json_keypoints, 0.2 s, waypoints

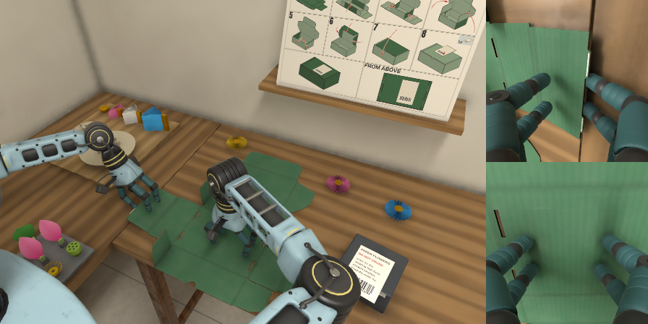R 486 -68 777, 0 0 -100, 1 100 0, 73, tips 19 -44 131, 19 45 131, -19 39 131, -19 -44 131. L 489 204 785, 0 -44 -90, 0 90 -44, 34, tips 19 25 131, 19 -25 131, -19 -25 131, -19 25 131. Base. Camera 24 -354 1509, 66 36 -66, 45 -89 -3
{"right": {"points": [485.3, -67.9, 896.7, 485.0, -114.8, 776.8, 486.1, -21.5, 776.7], "thumb": [18.5, -44.5, 131.2], "index": [18.6, 45.0, 131.0], "middle": [-18.6, 39.2, 130.7], "ring": [-18.6, -43.8, 131.0]}, "left": {"points": [488.6, 257.0, 892.8, 488.8, 228.8, 773.0, 488.5, 180.1, 796.7], "thumb": [18.8, 25.1, 130.7], "index": [18.6, -25.3, 131.1], "middle": [-18.6, -25.3, 131.1], "ring": [-18.6, 25.3, 130.7]}, "base": [0.0, 0.0, 0.000]}

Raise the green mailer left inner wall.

{"right": {"points": [485.2, -68.7, 885.2, 485.0, -114.7, 765.1, 486.0, -22.5, 765.2], "thumb": [18.5, -44.4, 131.8], "index": [18.6, 44.0, 130.6], "middle": [-18.6, 44.3, 131.3], "ring": [-18.6, -44.6, 131.0]}, "left": {"points": [489.3, 251.2, 898.0, 489.3, 223.4, 778.1, 489.1, 173.7, 802.3], "thumb": [18.8, 25.9, 130.8], "index": [18.6, -25.2, 131.0], "middle": [-18.6, -25.2, 131.0], "ring": [-18.6, 25.6, 130.9]}}
